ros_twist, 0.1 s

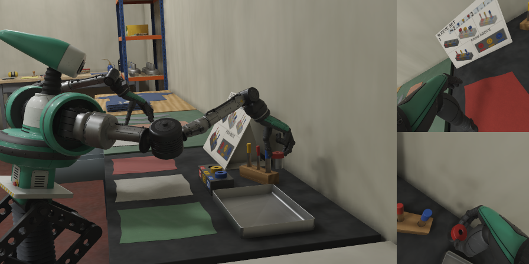R 666 -477 136, 0 -1 -100, 91 -42 0, 34, tips 15 22 124, 24 71 126, 6 70 125, -9 41 57, -22 41 51. L 518 206 186, -1 0 -100, -99 10 1, 96, tips 15 12 123, 21 -106 124, 4 -106 125, -13 -107 122, -28 -104 102. Base. Camera -471 -1638 526, 56 80 -19, 81 -58 -5

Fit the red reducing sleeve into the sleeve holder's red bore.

right_twist: {linear: {x: -0.071, y: 0.218, z: 0.053}, angular: {x: 0.03, y: 0.01, z: 0.28}}
right_gripper: {position: 0.019}
right_thumb: {thumb_x: 0.000, thumb_y: 0.000, thumb_z: 0.000}
right_index: {index_x: 0.000, index_y: 0.000, index_z: 0.000}
right_middle: {middle_x: 0.000, middle_y: 0.000, middle_z: 0.000}
right_ring: {ring_x: 0.000, ring_y: 0.000, ring_z: 0.000}
right_little: {little_x: 0.000, little_y: 0.000, little_z: 0.000}
left_twist: {linear: {x: 0.000, y: 0.000, z: 0.000}, angular: {x: 0.00, y: 0.00, z: 0.00}}
left_gripper: {position: 0.096}
left_thumb: {thumb_x: 0.000, thumb_y: 0.000, thumb_z: 0.000}
left_index: {index_x: 0.000, index_y: 0.000, index_z: 0.000}
left_middle: {middle_x: 0.000, middle_y: 0.000, middle_z: 0.000}
left_ring: {ring_x: 0.000, ring_y: 0.000, ring_z: 0.000}
left_little: {little_x: 0.000, little_y: 0.000, little_z: 0.000}
cmd_vel: {linear: {x: 0.000, y: 0.000}, angular: {z: 0.00}}
